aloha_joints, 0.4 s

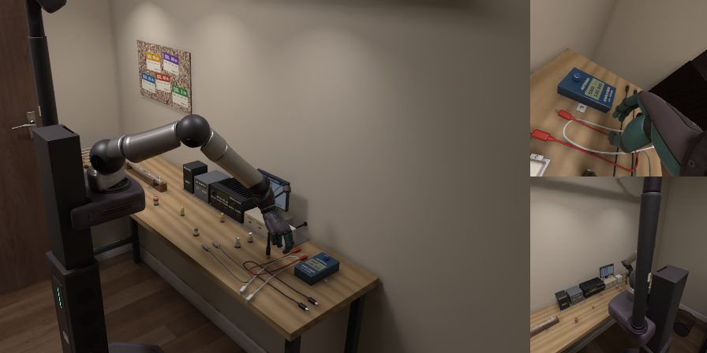R joints 62 67 38 85 80 -56 -53, 483 -426 89, 8 -4 -100, -15 -99 2, 27, tips 15 26 124, 23 67 126, 7 68 125, -10 40 66, -22 39 60. Torso joints 830. Base. Camera -537 -1418 969, 62 67 -40, 74 -67 4
[1.080, 1.172, 0.666, 1.477, 1.398, -0.985, -0.918, 0.28, 0.015, 0.026, 0.124, 0.023, 0.067, 0.126, 0.007, 0.068, 0.125, -0.010, 0.040, 0.066, -0.022, 0.039, 0.060, 0.830, 0.000, 0.000, 0.000]

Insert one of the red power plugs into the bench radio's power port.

[0.904, 1.320, 0.698, 1.110, 1.538, -1.155, -0.947, 0.28, 0.015, 0.026, 0.124, 0.023, 0.068, 0.126, 0.007, 0.067, 0.125, -0.010, 0.040, 0.065, -0.021, 0.039, 0.059, 0.831, 0.000, 0.000, 0.000]
